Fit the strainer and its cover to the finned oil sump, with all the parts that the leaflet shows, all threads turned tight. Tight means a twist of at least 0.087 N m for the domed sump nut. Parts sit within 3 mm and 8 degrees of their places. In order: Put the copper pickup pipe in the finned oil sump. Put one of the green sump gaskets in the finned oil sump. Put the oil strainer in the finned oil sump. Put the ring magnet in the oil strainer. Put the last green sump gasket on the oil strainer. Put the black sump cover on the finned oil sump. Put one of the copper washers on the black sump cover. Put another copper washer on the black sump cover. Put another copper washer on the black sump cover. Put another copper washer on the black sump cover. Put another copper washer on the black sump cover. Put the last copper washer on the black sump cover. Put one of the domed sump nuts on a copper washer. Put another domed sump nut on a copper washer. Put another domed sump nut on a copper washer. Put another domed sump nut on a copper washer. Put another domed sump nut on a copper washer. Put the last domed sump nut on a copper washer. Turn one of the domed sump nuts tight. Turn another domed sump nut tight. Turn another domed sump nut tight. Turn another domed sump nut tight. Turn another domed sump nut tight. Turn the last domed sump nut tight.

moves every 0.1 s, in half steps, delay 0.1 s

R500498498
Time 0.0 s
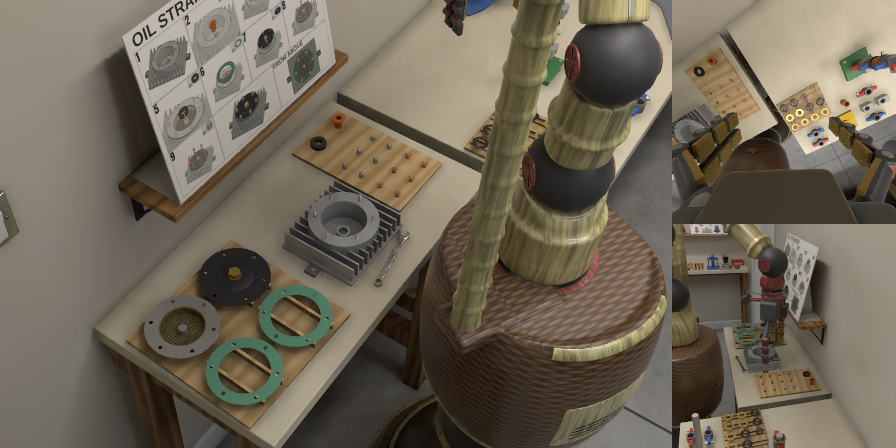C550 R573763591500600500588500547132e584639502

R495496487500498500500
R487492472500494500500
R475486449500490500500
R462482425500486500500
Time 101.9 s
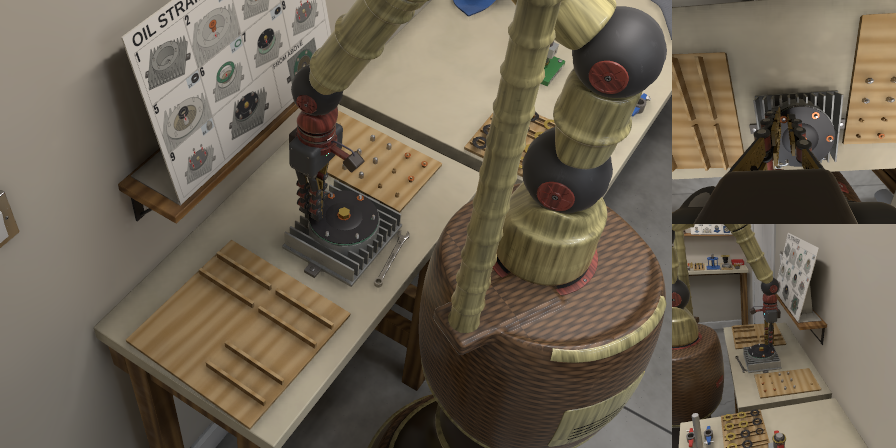C550 R495813519500600500558500581010e547655494

R506500499
R506500501
R504500502
R500500502
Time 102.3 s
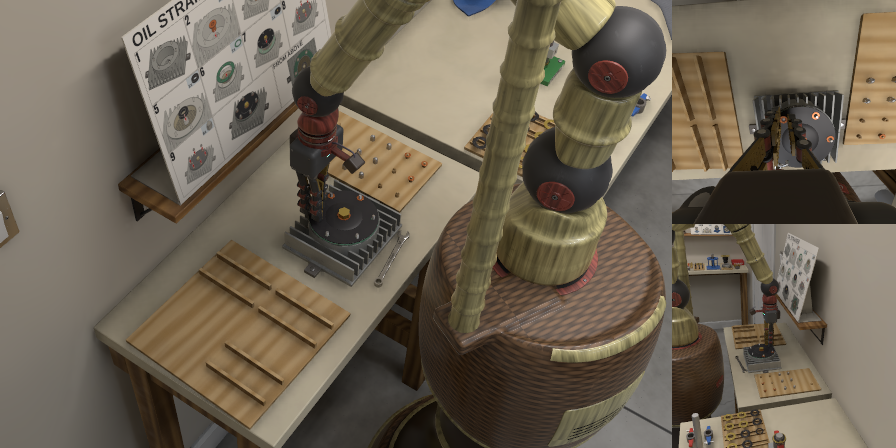C550 R496813519500600500558500581011e547655494

hold
R500498498
R500498496
hold
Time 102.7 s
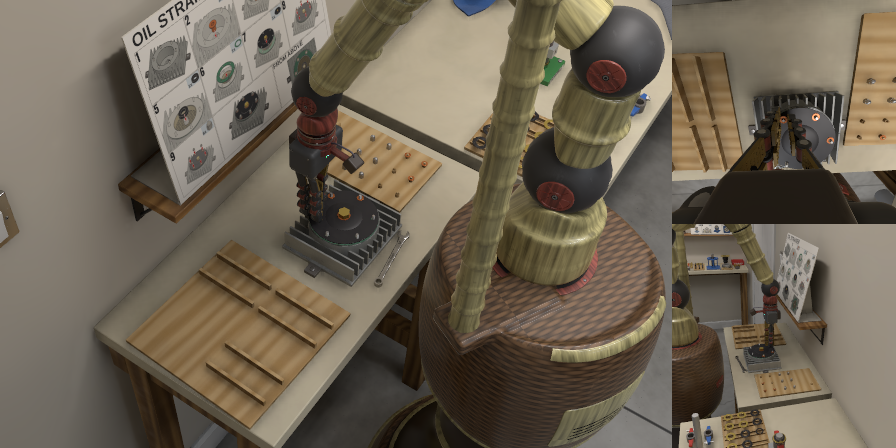C550 R495814519500600500558500581011e546656494

R502498498
R502500500
R502502500
R502502498
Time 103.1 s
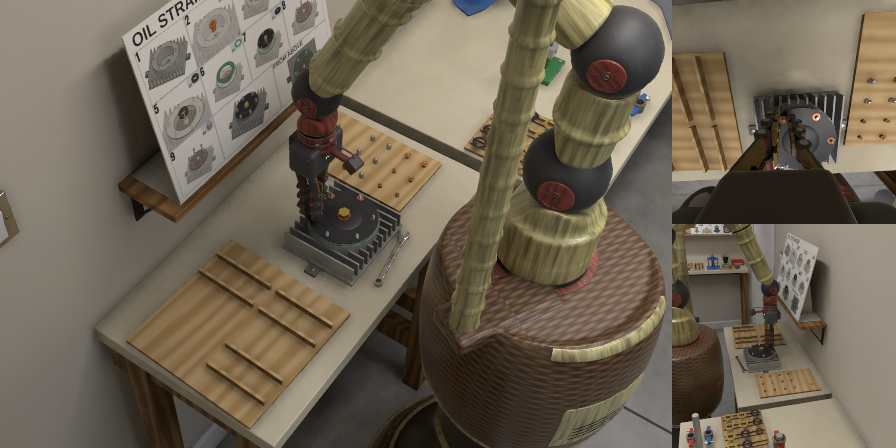C550 R495814519500600500558500581011e546656494

hold
hold
R502496498500500500505
hold
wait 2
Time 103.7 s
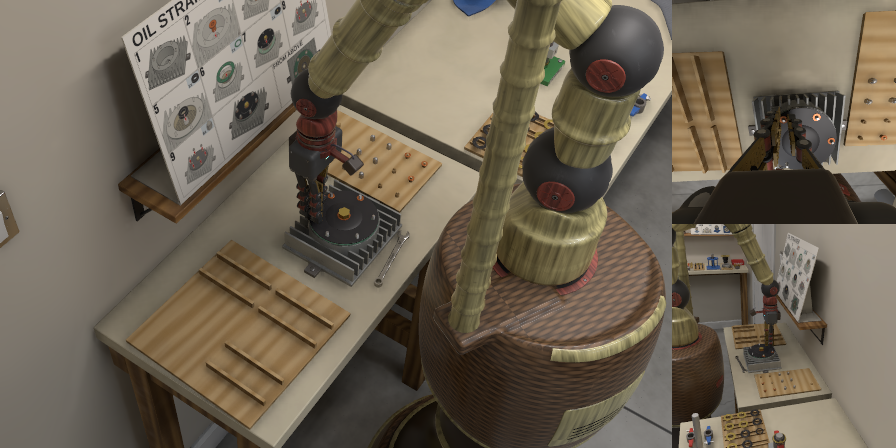C550 R495815519500600500558500581011e546656494

hold
hold
R504490500
R508474503
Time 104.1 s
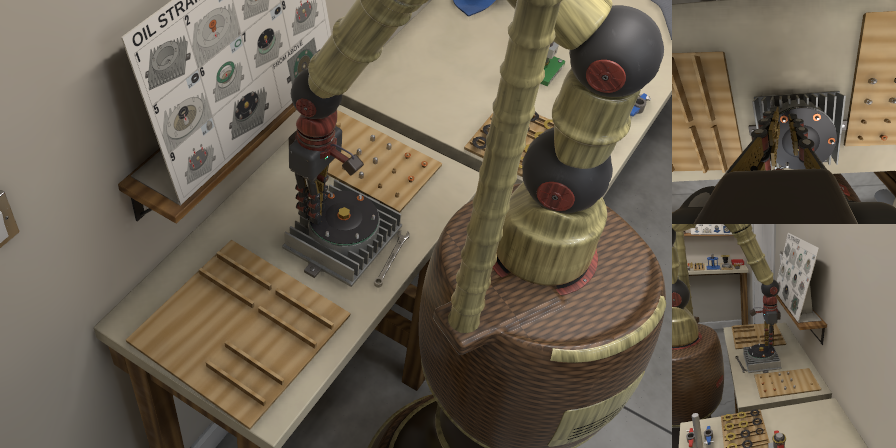C550 R495815519500600500558500581016e546656494

R523460515500500500506
R549454532
R569462546
R582480555
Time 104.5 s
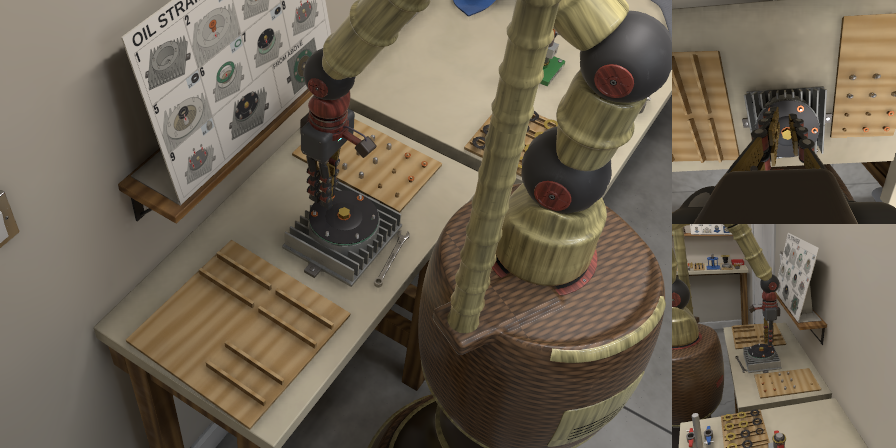C550 R502807524500600500558500581017e553652493

R586498560
R586508560
R586514558
R586520558
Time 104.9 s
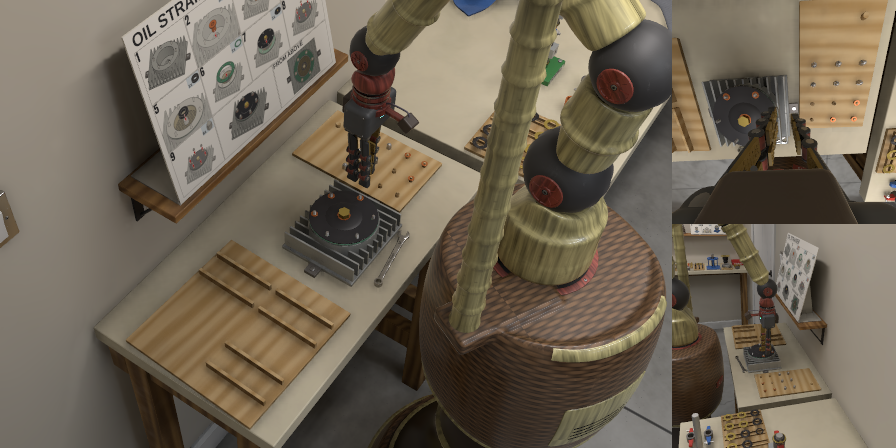C550 R520807536499600499558501581022e562650497

R584528558
R580534555
R567538546
R551540532
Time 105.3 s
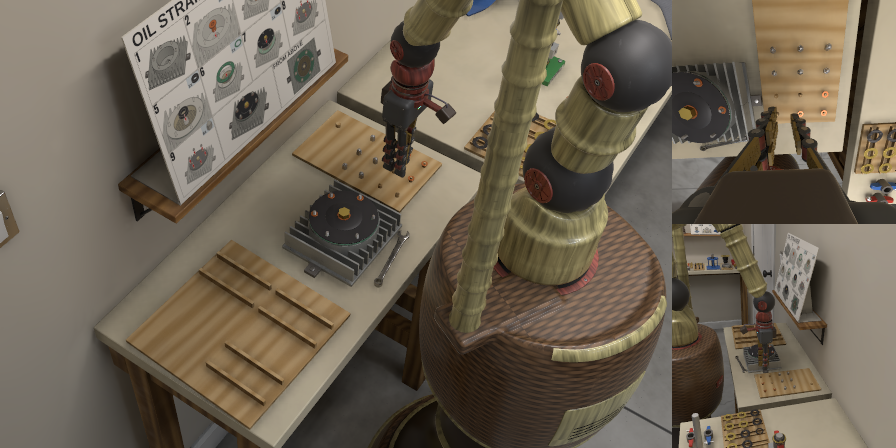C550 R537813548499600499558501581022e566652505

R532534520
R517526510
R508516503
R504510500
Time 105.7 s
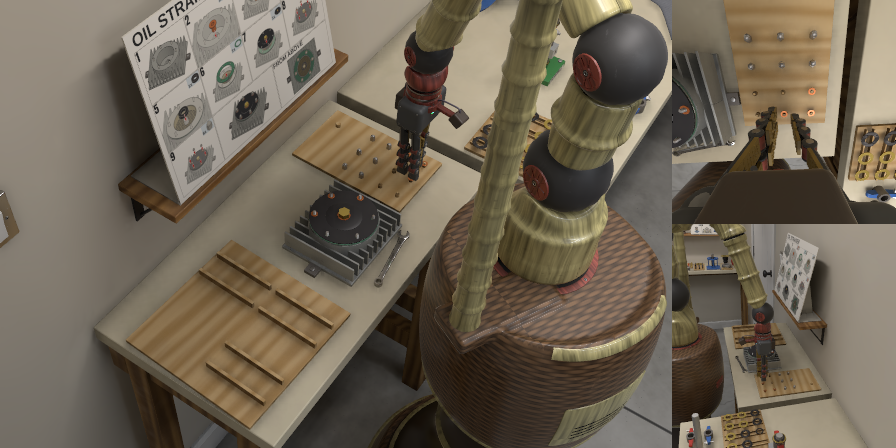C550 R543820552500600499558501581022e566656512

R502506500
R502504498
hold
hold
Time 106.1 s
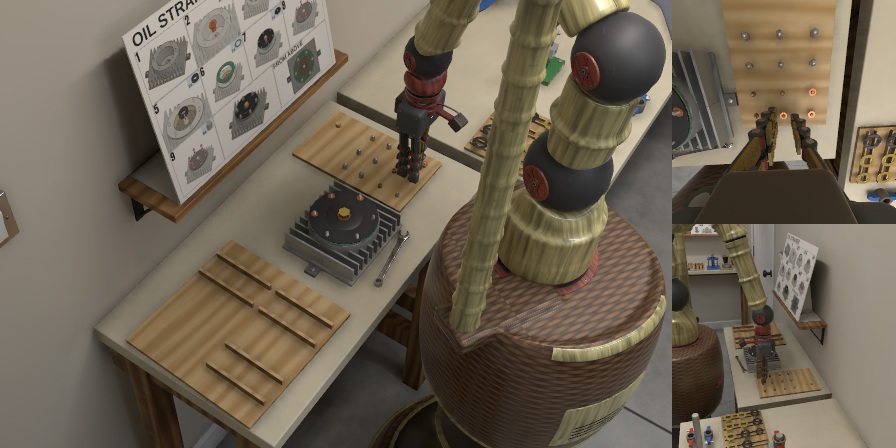C550 R543822552500600500558500581022e565658513

hold
R502502500
R502506498
R502512498
R502516500
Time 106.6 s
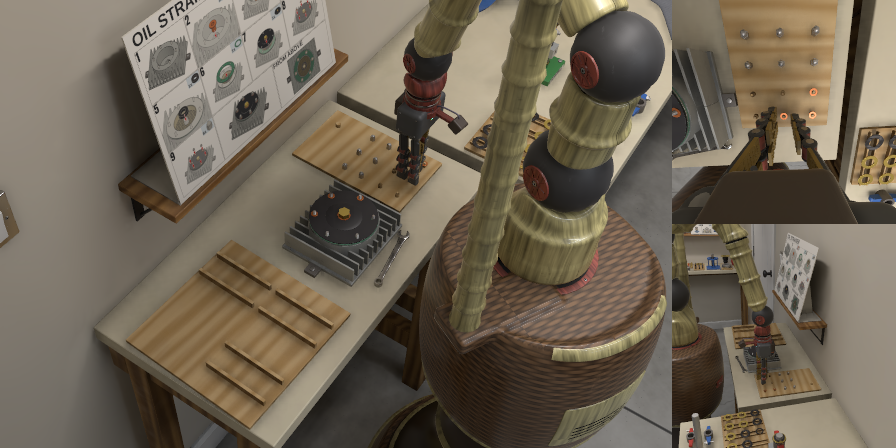C550 R543823552500600500558500581022e565658514

R502514500
R502508498
hold
R504498498
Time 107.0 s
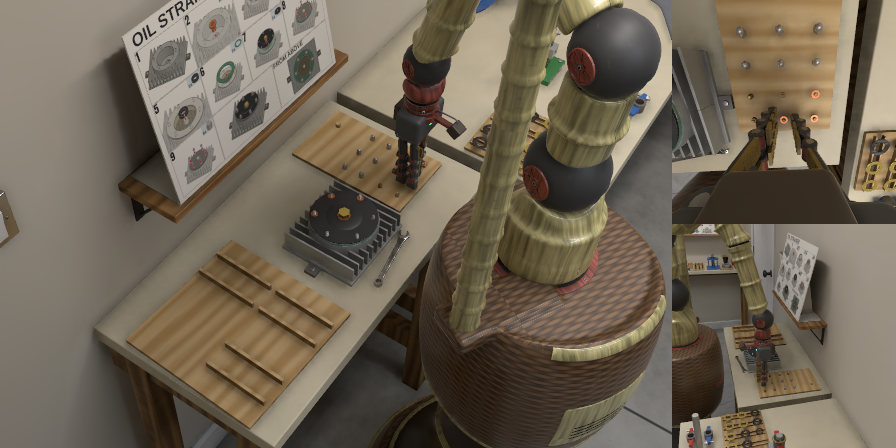C550 R543827552500600500558500581022e563661516

R504498498500500500487
hold
hold
hold
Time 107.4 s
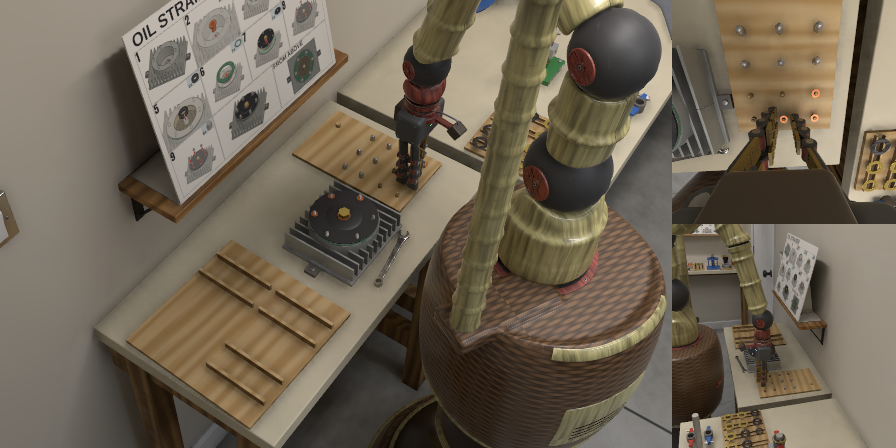C550 R543827552500600500558500581021e563661517

hold
hold
hold
hold
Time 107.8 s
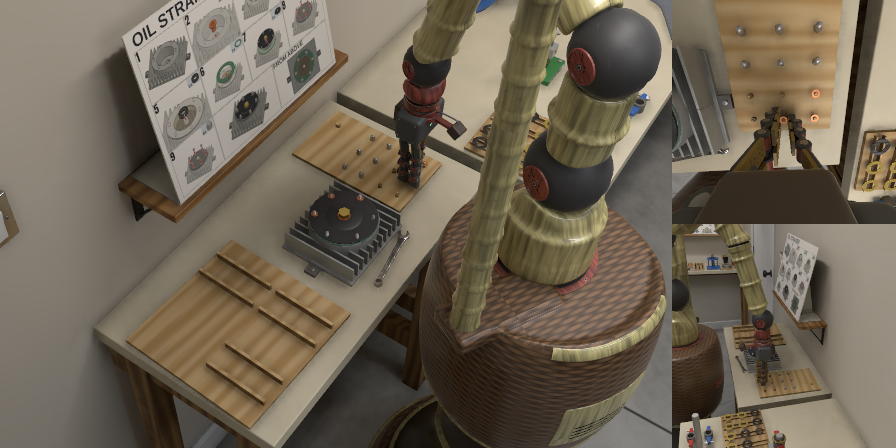C550 R543827552500600500558500581011e563661517

R500478498
R495458491
R479442474
R461438453
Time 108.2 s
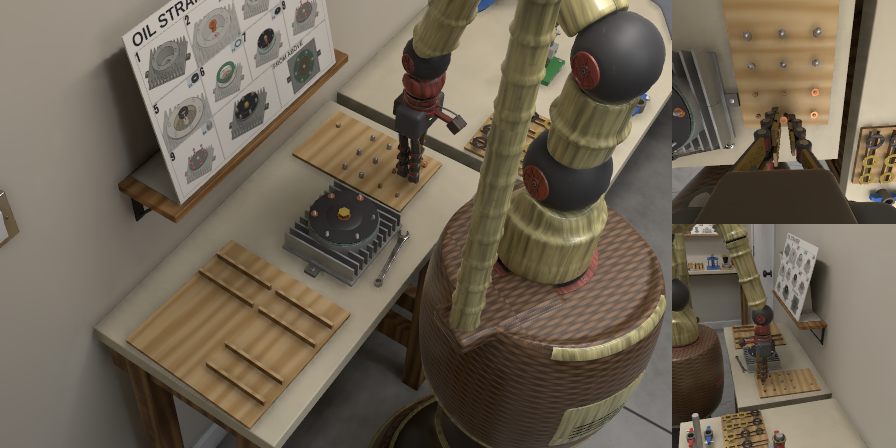C550 R542821551500600500559500581010e565658513

R447446436
R438460427
R432472424
R430478422
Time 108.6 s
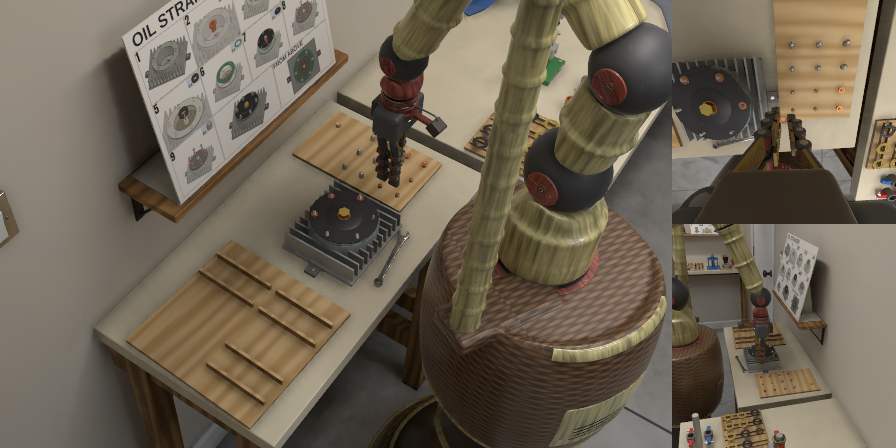C550 R529811537501600501558499581010e565651500

R430486420
R430490420
R430492420
R434496424
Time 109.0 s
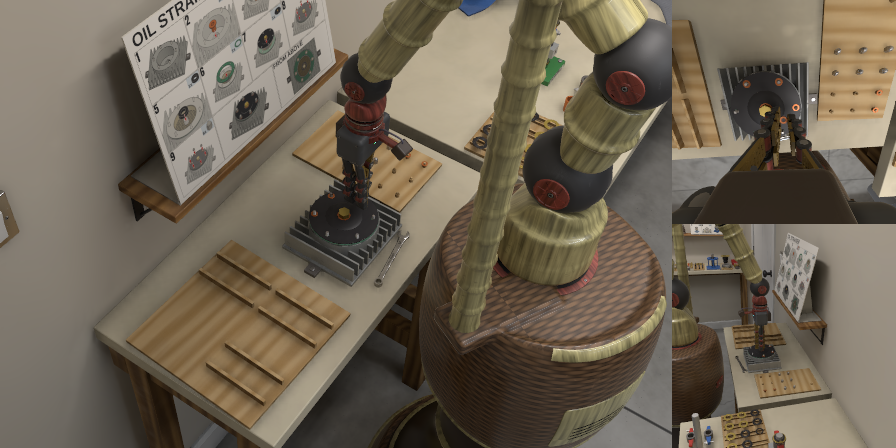C550 R514808520501600501558498581010e560649492

R447500438498500504500
R461504451
R475508469
R488512485
